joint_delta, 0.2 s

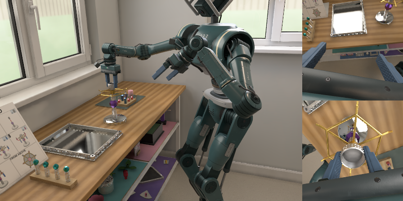R joints 69 37 -59 82 -110 104 2, 537 -237 222, 0 0 -100, 58 -81 0, 46. L joints 28 52 -3 144 -109 91 -1, 388 194 356, 59 -43 -68, -76 -60 -27, 110. Torso joints 433. Base. Camera 792 1293 660, -29 -90 -33, -95 31 -3

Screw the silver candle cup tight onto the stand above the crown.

R492502511501495499759490 L497500499501497499499500 T501
